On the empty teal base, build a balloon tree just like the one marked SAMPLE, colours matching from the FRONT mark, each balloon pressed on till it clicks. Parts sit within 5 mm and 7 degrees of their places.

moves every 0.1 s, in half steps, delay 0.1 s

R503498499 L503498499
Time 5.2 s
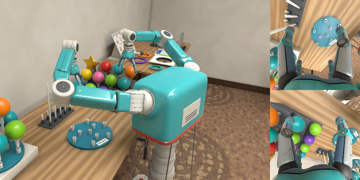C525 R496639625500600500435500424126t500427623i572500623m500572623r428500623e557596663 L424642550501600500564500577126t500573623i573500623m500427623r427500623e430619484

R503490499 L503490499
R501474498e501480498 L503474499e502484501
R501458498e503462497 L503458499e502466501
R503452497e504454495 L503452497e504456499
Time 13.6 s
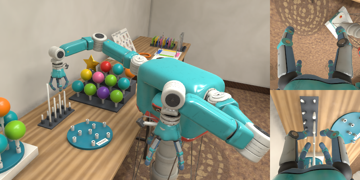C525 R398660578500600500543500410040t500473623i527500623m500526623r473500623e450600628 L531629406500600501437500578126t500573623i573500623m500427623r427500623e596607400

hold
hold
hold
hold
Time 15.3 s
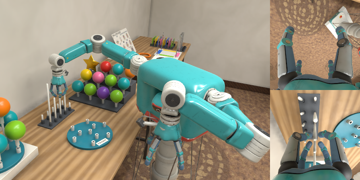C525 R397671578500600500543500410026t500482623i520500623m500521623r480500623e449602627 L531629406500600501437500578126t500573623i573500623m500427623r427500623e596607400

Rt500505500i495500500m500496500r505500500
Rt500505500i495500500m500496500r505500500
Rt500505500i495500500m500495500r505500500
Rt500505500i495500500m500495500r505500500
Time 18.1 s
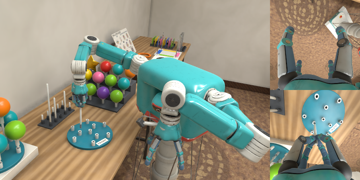C525 R437662536500600500565500424005t500494622i509500623m500512623r492500623e440600607 L531629406500600501437500578126t500573623i573500623m500427623r427500623e596607400

R497508497
R494518494
R496518494i484501490m500483490r515501490
R500512500i484501490r515501490
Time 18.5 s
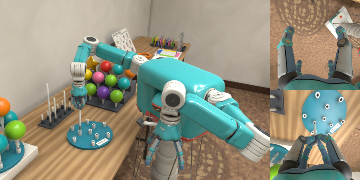C525 R436665534500600500565500424005t500494622i509500623m500512623r492500623e440601606 L531629406500600501437500578126t500573623i573500623m500427623r427500623e596607400

R502512501i484501490r515501490
R502514501t500509495i484501490r515501491
R499516502i484501490r515501491
R499518504i484502490r515502491
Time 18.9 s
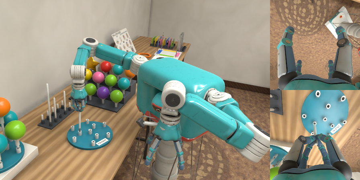C525 R436668534500600500565500424005t500494623i509500623m500512623r491500622e439602606 L531629406500600501437500578126t500573623i573500623m500427623r427500623e596607400

R497518503i484502490r515502491
R497516503i484502490r515502491
Ri484502490r515502491
Ri484502490r515502491
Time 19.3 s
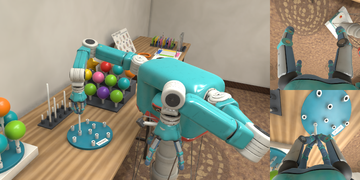C525 R435672535500600500565500424005t500494623i508500623m500512623r491500623e439604606 L531629406500600501437500578126t500573623i573500623m500427623r427500623e596607400

Ri484502491r515502491
Ri484502490r515502491
Rt500507496i488501493m500487493r512501493
Rt500502499i496501498m500496498r504500498
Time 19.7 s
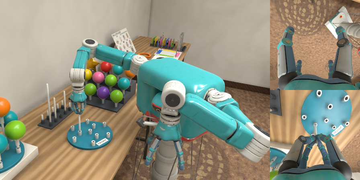C525 R435672535500600500565500424005t500494623i509500623m500512623r491500623e439604606 L531629406500600501437500578126t500573623i573500623m500427623r427500623e596607400

R502496501t500499500i501500500m500501500r499500500
R502494501t500498500i502500500m500502500r498500500
R502490501t500497500i503500500m500503500r497500500
R501480503t500496500i504500500m500504500r496500500
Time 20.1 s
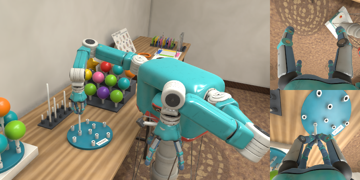C525 R435672535500600500565500424009t500492623i511500623m500514623r489500623e439604606 L531629406500600501437500578126t500573623i573500623m500427623r427500623e596607400

R501470503t500487500i512500500m500512500r488500500
R504460508t500484500i515500500m500514500r486500500
R504458518t500486500m500509500r488500500
R503472544
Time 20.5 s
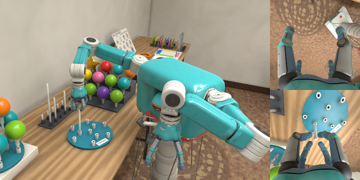C525 R435664537500600500565500424036t500476623i523500623m500526623r477500623e440601608 L531629406500600501437500578126t500573623i573500623m500427623r427500623e596607400

R498490570500498500500
R478502584500496500500r498500500e534488572
R456508582500494500500
R436508572500494500500
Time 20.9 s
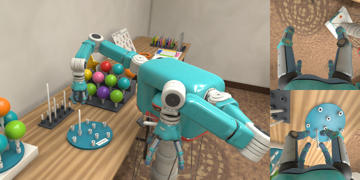C525 R432664551500600500567500426040t500473623i527500623m500526623r474500623e445599619 L531629406500600501437500578126t500573623i573500623m500427623r427500623e596607400

R423504566499494502500
R420498563499492502500
R422492563502492501500
R428488570503494499500
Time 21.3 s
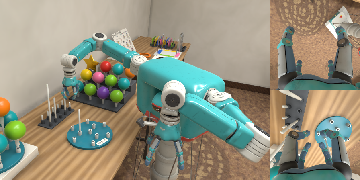C525 R413664567500600500571500430040t500473623i527500623m500526623r473500623e450599629 L531629406500600501437500578126t500573623i573500623m500427623r427500623e596607400

R438482578500494500500
R455480584
R468482582
R482496562
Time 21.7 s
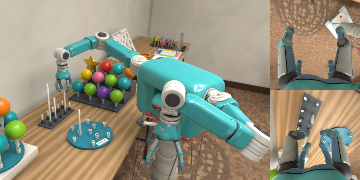C525 R402661585500600500573500432040t500473623i527500623m500526623r473500623e455598634 L532629406500600501437500578126t500573623i573500623m500427623r427500623e596607400

R493508538
R500508517
hold
hold
